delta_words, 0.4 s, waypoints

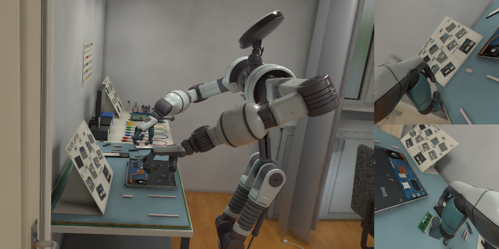R -186 672 2012, -12 99 -2, -76 -10 -64, 23, tips 24 28 133, 25 88 135, 9 54 92. L -71 584 1376, -34 91 -23, 94 30 -19, 16, tips 24 -32 133, 26 -84 135, 9 -54 93. Base. Camera 751, 3 25 97, 99 -11 0

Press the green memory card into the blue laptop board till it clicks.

R right 10 away 5 tipnear 3 cw 28 open 1t500500500i500500500m500500500 L right 0 tipaway 0 open 1t500500500m500500500 B500500500
